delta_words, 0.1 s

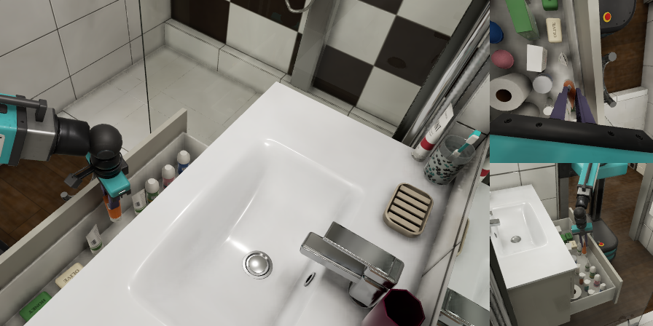R -246 888 594, -10 99 12, -63 -16 76, 18. Camera 1059, 9 76 65, 99 -12 0

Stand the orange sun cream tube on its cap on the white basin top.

R up 23 tipaway 0 close 2
